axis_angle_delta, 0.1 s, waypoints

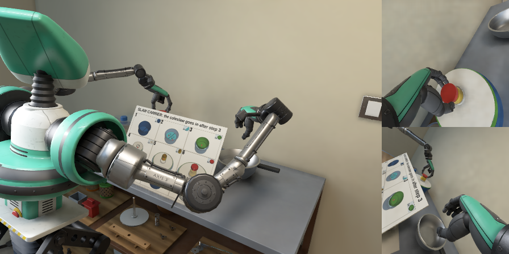R 526 -421 247, 29 34 -90, 57 69 44, 39, tips 15 20 125, 21 74 125, 4 74 125, -13 75 121, -27 77 109. L 679 67 183, -1 0 -100, -87 49 1, 46, tips 15 -15 124, 24 -77 125, 7 -76 125, -10 -43 56, -22 -42 51. Base. Camera -398 -788 617, 79 50 -35, 55 -84 5

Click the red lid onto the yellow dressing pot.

right rotation: -0.15 -0.88 -0.44 0.3; gripper: 3.9; thumb: 0.0 -0.1 -0.1; index: 0.0 0.0 0.0; middle: 0.0 0.0 0.0; ring: 0.0 0.0 0.0; little: 0.0 0.0 -0.1
left position: 0.4 -0.1 -0.6; rotation: 0.04 0.30 -0.95 0.6; gripper: 3.0; thumb: 0.3 -3.2 -0.8; index: -0.2 1.6 -0.3; middle: -0.1 1.5 -0.5; ring: 0.0 0.1 0.0; little: 0.0 0.0 0.0
base: 0.0 0.0 0.0
